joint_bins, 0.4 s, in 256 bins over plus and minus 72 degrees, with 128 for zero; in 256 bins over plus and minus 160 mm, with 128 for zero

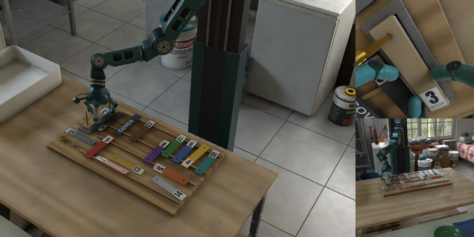R joints 48 24 58 40 -73 99, 428 -290 38, 0 0 -100, -91 -41 0, 49, tips 0 -33 138, 28 16 138, -28 16 138. Torso joints 841. Base. Camera 1652 707 1326, -69 -35 -64, -48 88 3

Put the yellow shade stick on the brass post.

128 126 140 126 120 134 88 128 128 128 128 128 128 128 128 128 128 128 128 128
